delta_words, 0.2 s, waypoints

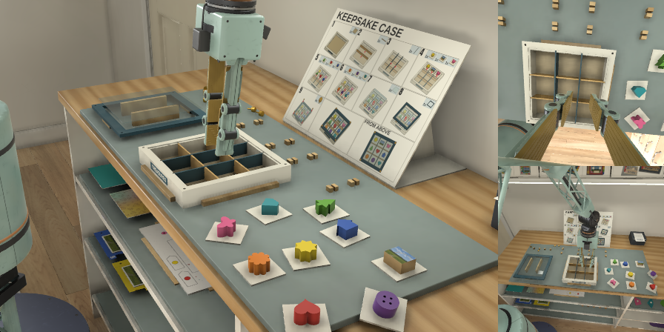R -58 444 1074, -10 99 -3, 45 2 -89, 41. Base. Camera 546, 0 43 91, 100 0 0

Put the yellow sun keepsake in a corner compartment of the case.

R right 26 down 1 near 53 tipnear 3 cw 3 tipleft 5 B500500500
